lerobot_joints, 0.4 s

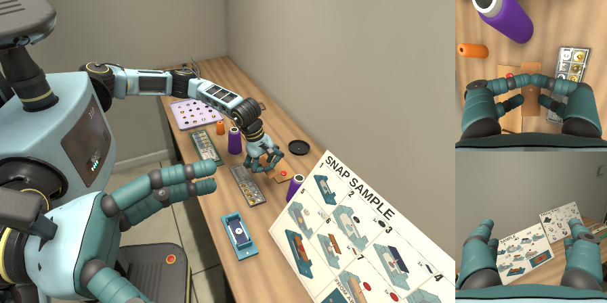R joints 21 51 47 142 -119 89 -58, 408 -393 491, 100 -3 -7, -4 -97 -22, 112, tips 19 -66 131, 19 66 131, -19 66 131, -19 -66 131. L joints 69 31 -75 89 -118 76 -104, 577 91 78, 32 -15 -94, -89 -37 -25, 0, tips 19 6 108, 19 -7 109, -19 -18 110, -19 18 110. Torso joints 646. Base. Camera 433 -515 703, 2 75 -66, 100 -6 -4
{"right_j1.pos": 21.0, "right_j2.pos": 50.9, "right_j3.pos": 46.9, "right_j4.pos": 142.1, "right_j5.pos": -119.2, "right_j6.pos": 89.2, "right_j7.pos": -57.7, "right_grip.pos": 100, "right_thumb_x.pos": 18.6, "right_thumb_y.pos": -65.9, "right_thumb_z.pos": 131.2, "right_index_x.pos": 18.6, "right_index_y.pos": 65.7, "right_index_z.pos": 131.2, "right_middle_x.pos": -18.6, "right_middle_y.pos": 65.7, "right_middle_z.pos": 131.2, "right_ring_x.pos": -18.6, "right_ring_y.pos": -65.7, "right_ring_z.pos": 131.2, "left_j1.pos": 69.5, "left_j2.pos": 31.5, "left_j3.pos": -74.7, "left_j4.pos": 88.8, "left_j5.pos": -118.1, "left_j6.pos": 75.7, "left_j7.pos": -103.9, "left_grip.pos": 0, "left_thumb_x.pos": 18.6, "left_thumb_y.pos": 6.0, "left_thumb_z.pos": 108.5, "left_index_x.pos": 18.6, "left_index_y.pos": -7.1, "left_index_z.pos": 108.6, "left_middle_x.pos": -18.6, "left_middle_y.pos": -18.2, "left_middle_z.pos": 110.2, "left_ring_x.pos": -18.6, "left_ring_y.pos": 18.0, "left_ring_z.pos": 110.3, "t1.pos": 646.1, "forward.pos": 0.0, "left.pos": 0.0, "turn_left.pos": 0.0}

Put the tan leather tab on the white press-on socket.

{"right_j1.pos": 21.0, "right_j2.pos": 50.9, "right_j3.pos": 46.9, "right_j4.pos": 142.1, "right_j5.pos": -119.2, "right_j6.pos": 89.2, "right_j7.pos": -57.7, "right_grip.pos": 100, "right_thumb_x.pos": 18.6, "right_thumb_y.pos": -65.8, "right_thumb_z.pos": 131.2, "right_index_x.pos": 18.6, "right_index_y.pos": 65.7, "right_index_z.pos": 131.2, "right_middle_x.pos": -18.6, "right_middle_y.pos": 65.7, "right_middle_z.pos": 131.2, "right_ring_x.pos": -18.6, "right_ring_y.pos": -65.7, "right_ring_z.pos": 131.2, "left_j1.pos": 69.4, "left_j2.pos": 21.5, "left_j3.pos": -76.4, "left_j4.pos": 94.0, "left_j5.pos": -120.1, "left_j6.pos": 79.3, "left_j7.pos": -91.6, "left_grip.pos": 0, "left_thumb_x.pos": 18.6, "left_thumb_y.pos": 4.6, "left_thumb_z.pos": 108.1, "left_index_x.pos": 18.6, "left_index_y.pos": -5.2, "left_index_z.pos": 107.2, "left_middle_x.pos": -18.6, "left_middle_y.pos": -13.5, "left_middle_z.pos": 107.9, "left_ring_x.pos": -18.6, "left_ring_y.pos": 13.2, "left_ring_z.pos": 108.0, "t1.pos": 646.1, "forward.pos": -0.1, "left.pos": 0.1, "turn_left.pos": 0.0}
